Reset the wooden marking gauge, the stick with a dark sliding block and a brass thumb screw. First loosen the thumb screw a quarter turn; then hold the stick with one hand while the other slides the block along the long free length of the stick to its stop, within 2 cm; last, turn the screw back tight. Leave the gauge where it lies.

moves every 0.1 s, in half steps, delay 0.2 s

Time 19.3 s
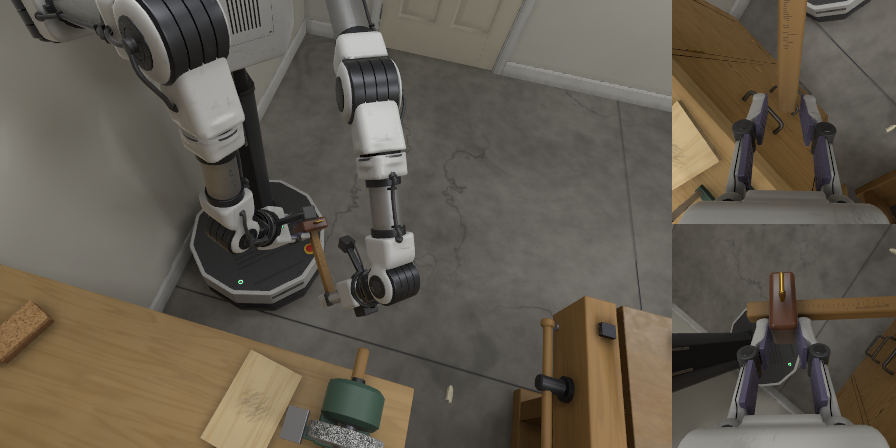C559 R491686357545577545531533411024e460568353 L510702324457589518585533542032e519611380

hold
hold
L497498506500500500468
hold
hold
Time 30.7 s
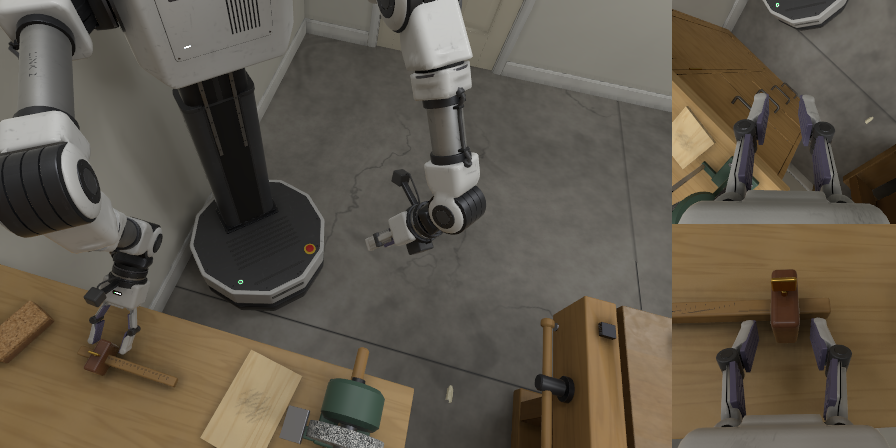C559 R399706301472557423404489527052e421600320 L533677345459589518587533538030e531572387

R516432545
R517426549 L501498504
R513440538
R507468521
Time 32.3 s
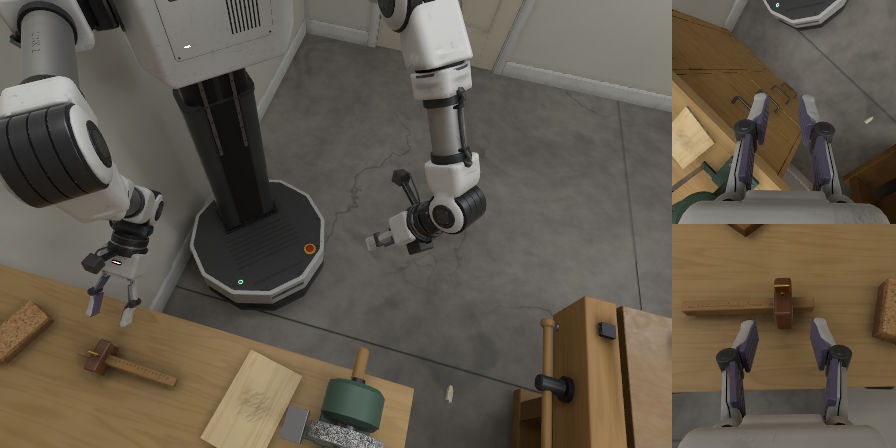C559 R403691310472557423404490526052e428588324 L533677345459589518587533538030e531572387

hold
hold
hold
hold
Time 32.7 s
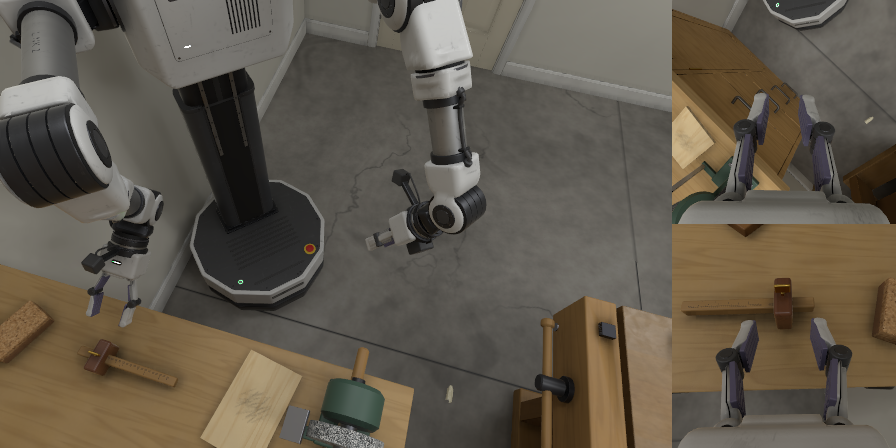C559 R403691310472557423404490526052e428588324 L533677345459589518587533538030e531572387

done
